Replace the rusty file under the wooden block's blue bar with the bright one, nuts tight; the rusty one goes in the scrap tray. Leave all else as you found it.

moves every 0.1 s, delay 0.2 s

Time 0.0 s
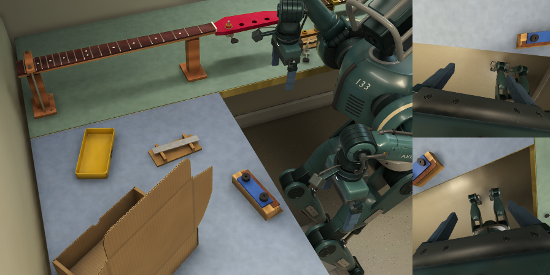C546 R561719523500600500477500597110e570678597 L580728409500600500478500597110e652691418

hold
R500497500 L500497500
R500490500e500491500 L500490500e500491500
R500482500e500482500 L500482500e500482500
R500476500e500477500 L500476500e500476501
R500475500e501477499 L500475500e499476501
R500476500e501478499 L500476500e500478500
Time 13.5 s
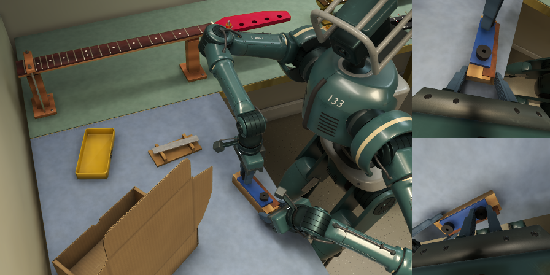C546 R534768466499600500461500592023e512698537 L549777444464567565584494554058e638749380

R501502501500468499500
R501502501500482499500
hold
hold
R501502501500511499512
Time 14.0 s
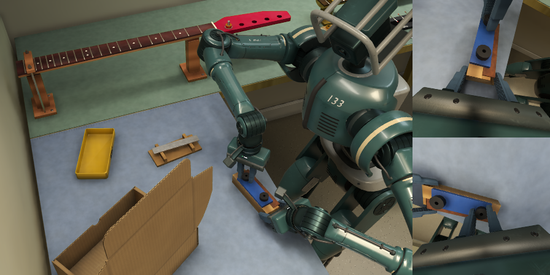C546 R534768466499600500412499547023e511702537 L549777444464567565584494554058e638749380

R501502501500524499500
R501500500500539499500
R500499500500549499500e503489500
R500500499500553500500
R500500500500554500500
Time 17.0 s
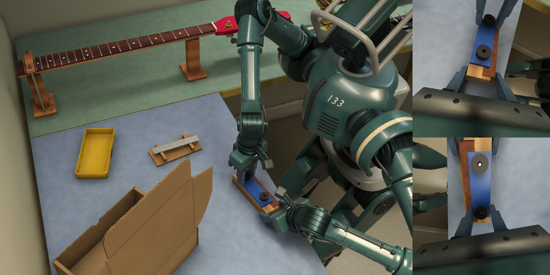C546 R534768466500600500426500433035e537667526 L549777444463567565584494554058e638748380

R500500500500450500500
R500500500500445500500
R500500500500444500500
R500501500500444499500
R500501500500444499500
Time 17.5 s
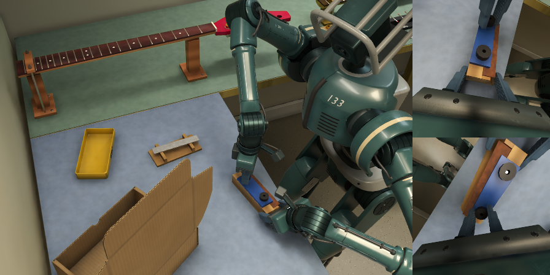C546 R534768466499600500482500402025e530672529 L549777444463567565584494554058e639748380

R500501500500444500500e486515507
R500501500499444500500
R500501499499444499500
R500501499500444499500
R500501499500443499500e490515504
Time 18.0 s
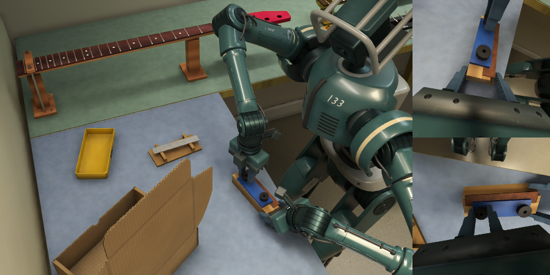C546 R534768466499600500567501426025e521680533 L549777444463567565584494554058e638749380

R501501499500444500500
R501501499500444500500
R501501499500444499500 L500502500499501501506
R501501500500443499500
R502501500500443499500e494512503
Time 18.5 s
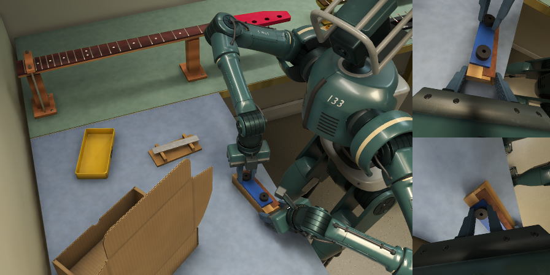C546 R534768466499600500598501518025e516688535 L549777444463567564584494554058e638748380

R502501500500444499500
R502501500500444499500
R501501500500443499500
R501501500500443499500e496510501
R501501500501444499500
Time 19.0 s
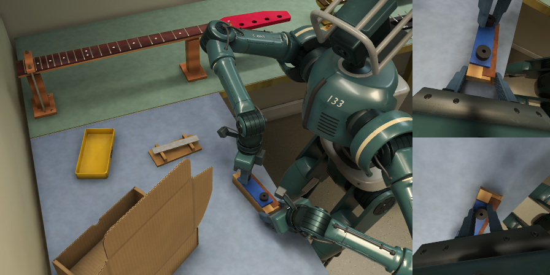C546 R534768466499600500537500593025e513695537 L550777444464567565584494553058e638749380

R501501500500444500500
R501501500500444500500
R501502500500444500500
R501502501501443499500e498508500
R501502501501445499500
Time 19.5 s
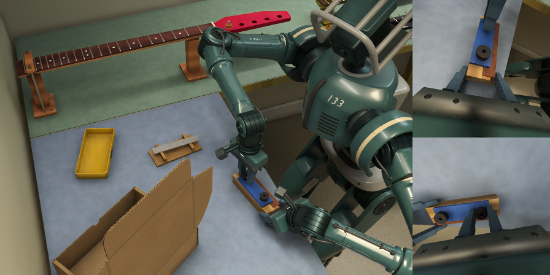C546 R534767466499600500432500573025e511701537 L550777444464567565585494553058e638749380

R501501501500455500500
R500501501500467500500
R500502501500482499500
hold
hold
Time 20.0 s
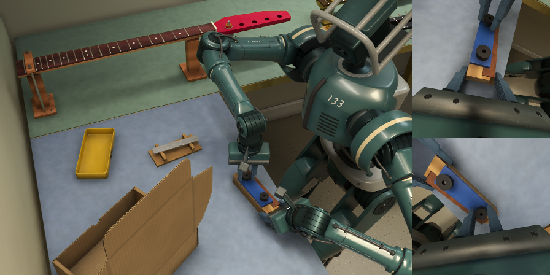C546 R534767466499600500400499497025e510704537 L550777444464567565585494553058e638749380

hold
R500501501501512500510
R500501501501525500500
R500501501500540500500
R500500500500550500500e502491500
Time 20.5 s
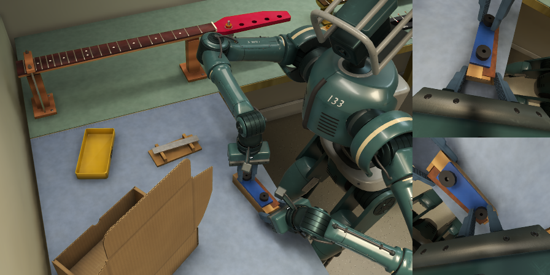C546 R534767466500600500400500496026e510705537 L550777444464567565585494553058e638749380

R500500500500555500500
R500500499500556500500
R500500500500556500500e503489500
R499500499500556500500
R500500500500556500500
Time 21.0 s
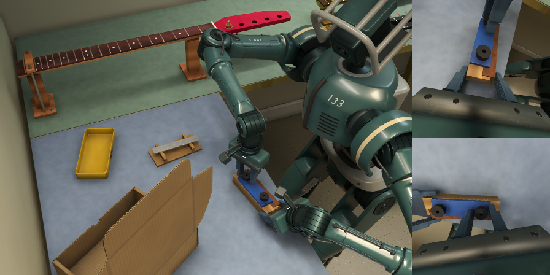C546 R534768466500600500433500574035e511701537 L550777444464567565585494553058e638749380

R500500500500556500500
R500500500500556500500e505487499
R500500500500557500500
R500500500500557500500
R500500500500556500500
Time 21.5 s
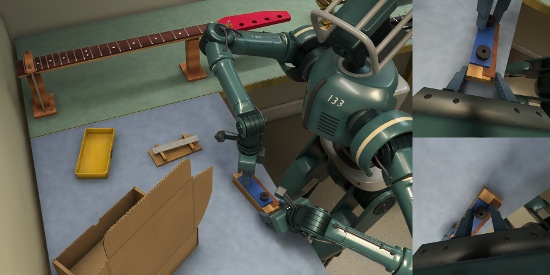C546 R534768466500600500527500596035e513695536 L550777444464567565585494553058e638749380

R500500500500556500500e507486498
R499500499500556500500
R500500499500556500500
R500500500500556500500
R500499500500556500500e510483497
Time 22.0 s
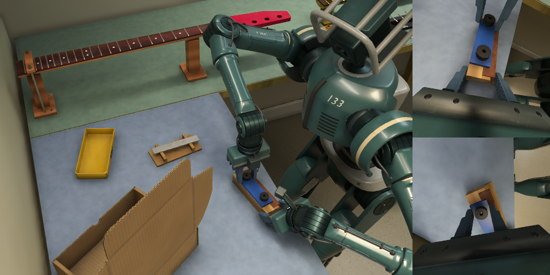C546 R534768466500600500596500527035e516689535 L550777444464567565585494553058e638749380

R500500500500556500500
R500500499500556500500
R500500500500556500500
R500499500500556500500
R500500500500556500500e517482493
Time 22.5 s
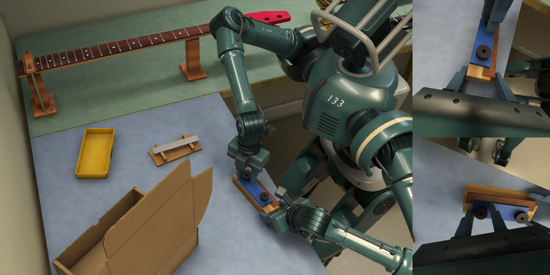C546 R534768466500600500574500432035e521681533 L550777444464567565585494553058e638749380

R499500500500556500500
R499500500500556500500
R500500500500556500500
R500500499500554500500
R500499499500545500500
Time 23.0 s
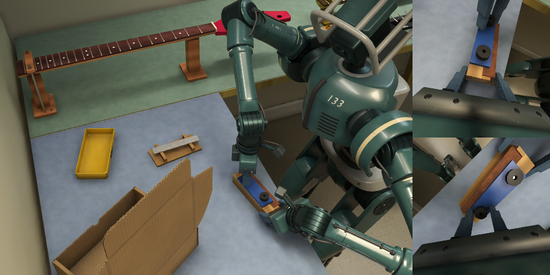C546 R534768466500600500491500400035e529672530 L550777444464567565585494553058e638749380

R500499499500531500486
R500500500500506499500
R500501500500483500500
R500501500500463500500
R500500500500450500500
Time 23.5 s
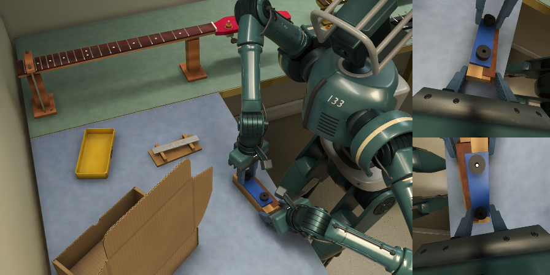C546 R534768466499600500425500434035e536668526 L550777444464567565585494553058e638749380

R499500500500445500500
R499500500500444500500
R499500500500444500500
R499500500500444500500
R500500500500444500500
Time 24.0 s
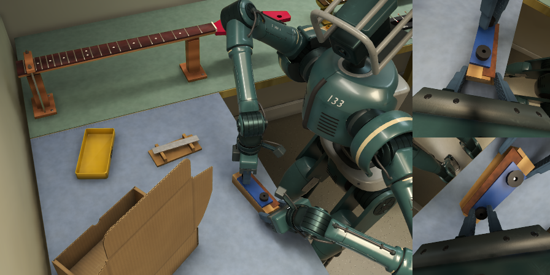C546 R534768466500600500502500400024e527675531 L549777444463567565584494554058e638749380

R500500500499444500500e488514505
R500501500499443500500
R500501499500443500500
R500501499500444499500 L500502500
R501501499500444499500
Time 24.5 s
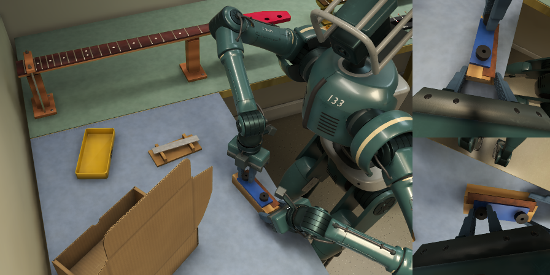C546 R534768466499600500587501450024e520683534 L549777444463567565584494554058e638748380

R501501499500444500500e493513503
R501501499500444500500 L500502500499500501500
R501501499500444499500
R502501500500443499500
R502501500500443499500e495511502
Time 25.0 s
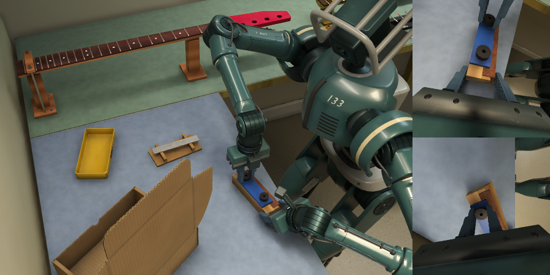C546 R534767466499600500588501547024e515690536 L549777444463567565584494554058e638749380

R502501500500443499500
R502501500500444499500
R502501500500444499500
R502501500500443499500e497509500
R502501501501444499500
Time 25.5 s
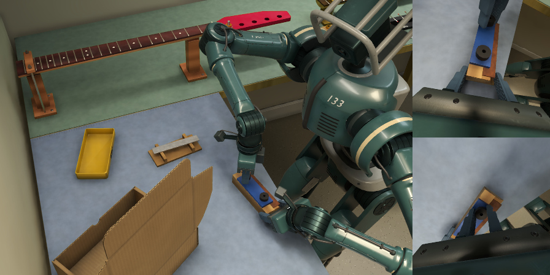C546 R534767466499600500507500600024e512697537 L550777444464567565584494553058e638749380

R502501501501444500500
R501502501500444499500
R501502501500444499500
R501502501501445500500e498507500
R501501501501455500500
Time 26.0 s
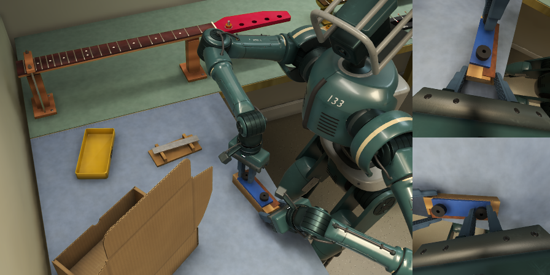C546 R534767466499600500418500558024e510702537 L550777444464567565585494553058e638749380

R500502501500467499500
R500502501500482499500
hold
hold
R500501501501511500512
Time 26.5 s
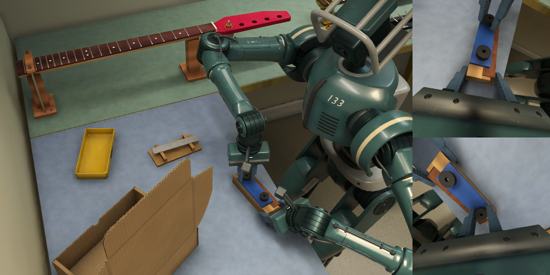C546 R534767466500600499400500491024e510705537 L550777444464567565584494553058e638749380

R500501501501525500500
R500501501500540500500
R500500500500550500500e503490499
R500500500500555500500
R500500499500556500500
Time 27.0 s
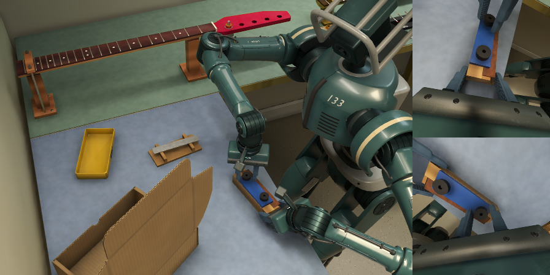C546 R534768466500600500402500522036e510704537 L550777444464567565584494553058e638748380

R500500500500556500500
R500500500500556500500e503489500
R500500500500556500500
R500500500500556500500
R500500499500556500500
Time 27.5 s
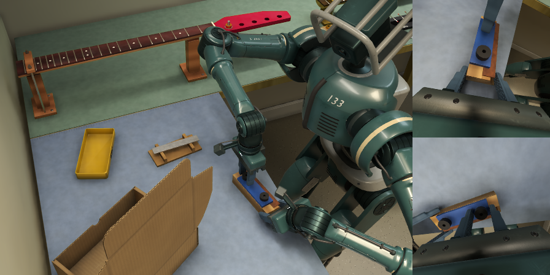C546 R534768466500600500467500594036e511699537 L550777444464567565584494553058e638749380

R500500500500556500500e505487499
R499500500500556500500
R500500500500557500500
R500500499500556500500
R500500500500556500500e507485498
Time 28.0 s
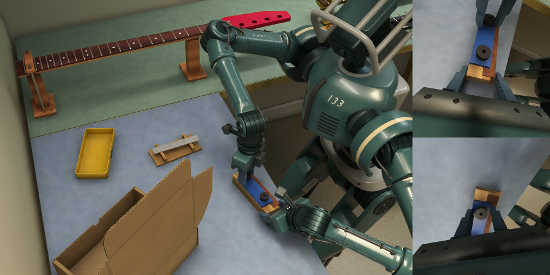C546 R534768466500600500563500578036e514693536 L550777444464567565584494553058e638749380

R500500500499556500500
R500500500500556500500
R500500500500556500500
R499499499500557500500e511484496
R500500500500556500500
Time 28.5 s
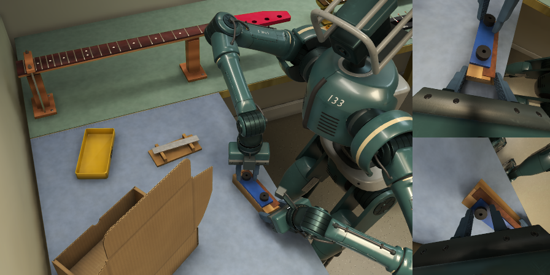C546 R534768466500600500599500488036e517686535 L550777444464567565584494553058e638748380

R500500500500556500500
R500500500500556500500
R499500499500556500500e516482494
R499500500500556500500
R500499500500556500500
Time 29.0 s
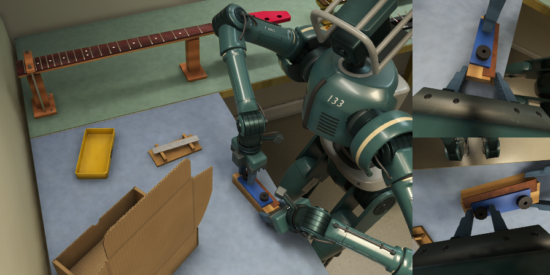C546 R534768466500600500541500409036e523679532 L550777444464567565584494553058e638749380

R500499500500556500500
R500500499500554500500
R500500499500545500500
R500500500500531500485
R500500500500506500500
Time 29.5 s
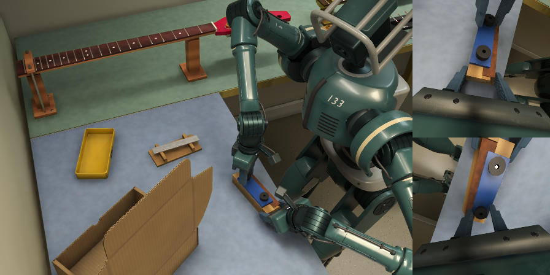C546 R534768466500600500445500416036e532670528 L550777444464567565584494553058e638749380

R500500500500483499500
R500500500500463499500
R499501500500450500500
R500501500500445501500
R500501500500444500500
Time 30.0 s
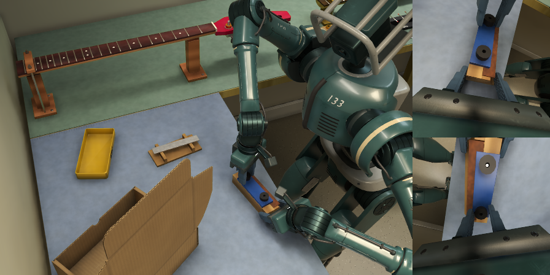C546 R534767466500600500439500421031e532670528 L550777444463567565584494554058e638749380

R500501500500444500500
R500501500500444500500
R500501500500444500500
R500501500500443500500e488515505
R500501500500443499500
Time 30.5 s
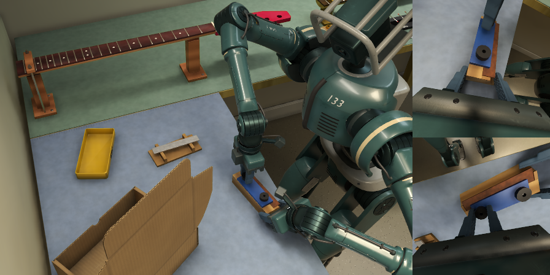C546 R534767466500600500542501409025e523679532 L550777444464567565584494554058e638749380

R500501500500444499500
R500501499500444499500
R500501499500444500500e492513503
R501501500499443499500
R501501500499443499500
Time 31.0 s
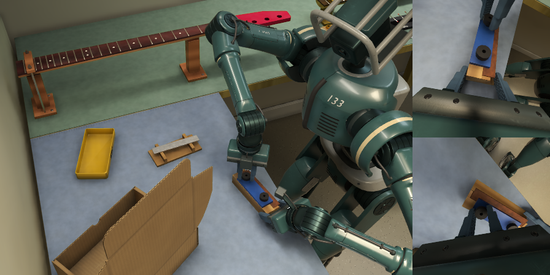C546 R534767466500600501599500488025e517687535 L550777444464567565584494554058e638749380

R501502500500444499500
R501502500500444500500e496511500
R501502500500444500500
R501502500500443500500
R501502500501444500500
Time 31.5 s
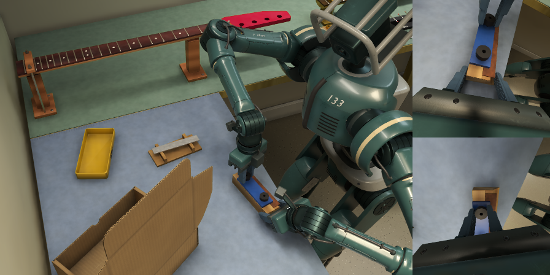C546 R534767466500600500562500578025e513694537 L550777444464567565584494554058e638749380

R501502500501444500500
R501502500501444499500e497509500
R501502500500443499500
R501502501500443500500
R501502501500443500500
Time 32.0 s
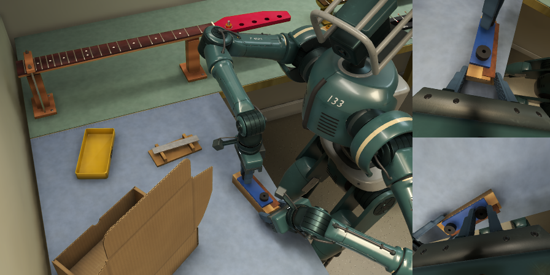C546 R534767466500600500466500594025e511700537 L550777444464567565584494554058e638749380

R501502501501444500500
R501502501501446500500e499505499
R501502501501455500500
R501502501501467500500
R501500501501482500500
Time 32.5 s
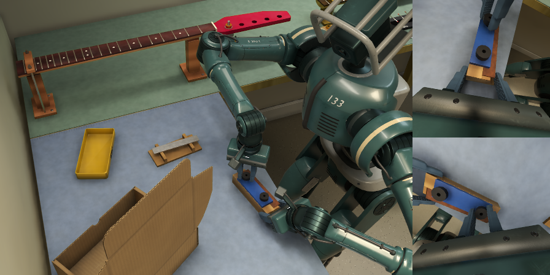C546 R534767466500600499405500530025e510704537 L550777444464567565584494553058e638749380

R500497501
hold
R500497500500500499500
hold
hold
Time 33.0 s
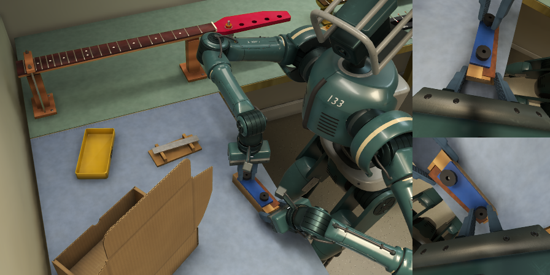C546 R534767466499600500400499490025e510705537 L549777444463567565584494553058e638749380

R500501501
R500504501500502500511
R500503501501511500500
R500502500501522500500
R500500499500536500500
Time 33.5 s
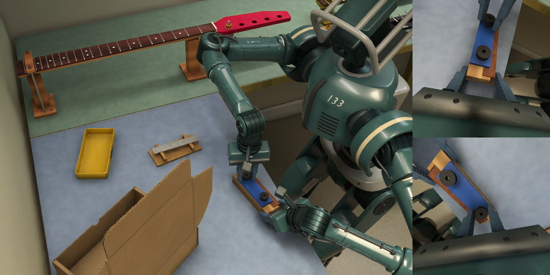C546 R534767466500600500400500493033e510705538 L549777444463567565584494553058e638749380

R500500499500547500500
R500500500500552500500e502490501
R500500500500553500500
R500500500500554500500
R500500500500554500500
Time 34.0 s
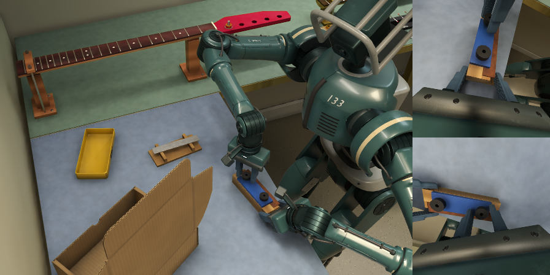C546 R534767466500600500422500562036e510703537 L549777444463567565584494554058e638749380

R500500500500553500500
R500500499500553500500e504489499
R500500499500553500500
R500500500500553500500
R500500500500553500500
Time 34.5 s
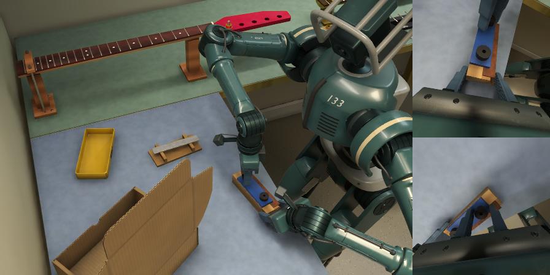C546 R534767466500600500507500600036e512698537 L549777444463567565584494554058e638749380

R500500500500554500500e505487499
R500500500500553500500
R499500500500553500500
R499500500500553500500
R500500499500551500500e507486498
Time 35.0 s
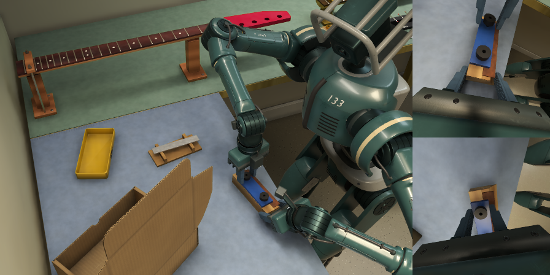C546 R534767466500600500586500551036e514692536 L549777444463567565584494554058e638749380

R500500499500542500500
R500500500500530500486
R500500500500507500500
R500500500500484500500
R500500500500464500500
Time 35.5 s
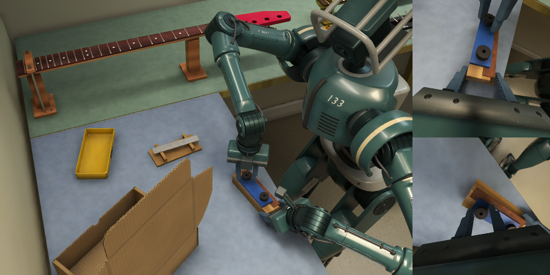C546 R534767466500600500598500481029e517687535 L549777444463567565584494554058e638749380

R500500500500452500500
R500500500500447500497
R500500500500447500500e495510502
R500500500500447499500
R500500500500446499500
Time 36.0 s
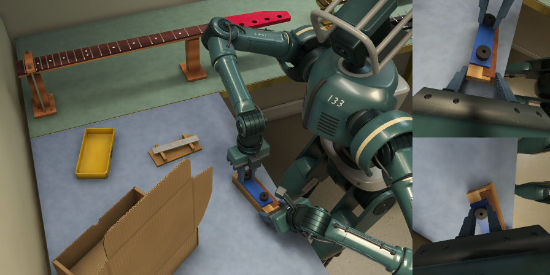C546 R534767466499600500586500551024e514692536 L549777444463567565584494554058e638749380

R500501500500447499500
R501500500500447500500e497509500
R500500499500446500500
R500501500500446500500
R500501500500447499500
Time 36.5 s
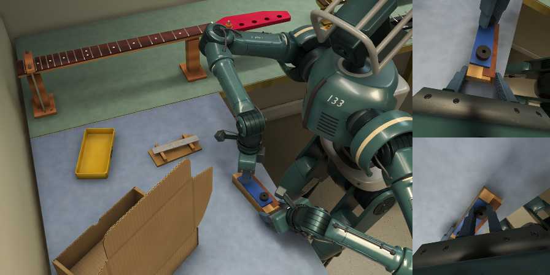C546 R534767466499600500506500600024e512697537 L549777444463567565584494554058e638749380

R500501500500447500500e498507500
R500501500500447500500
R500500500500447500500
R500500500500447500500
R500501500500448500500
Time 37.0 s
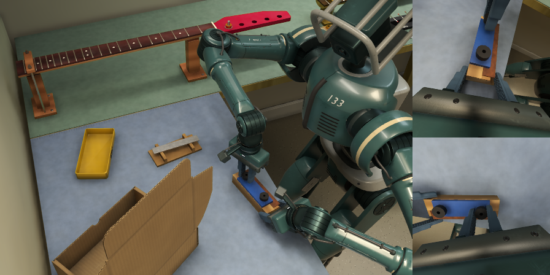C546 R534767466500600500422500562024e510702537 L549777444463567565584494554058e638749380

R500501500500457500500
R500500499500469500500
R500498500500483500500
R500496500
R500496500
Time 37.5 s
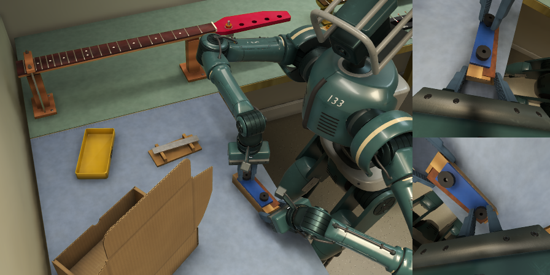C546 R534767466500600500400500495024e509706538 L549777444464567565584494554058e638749380

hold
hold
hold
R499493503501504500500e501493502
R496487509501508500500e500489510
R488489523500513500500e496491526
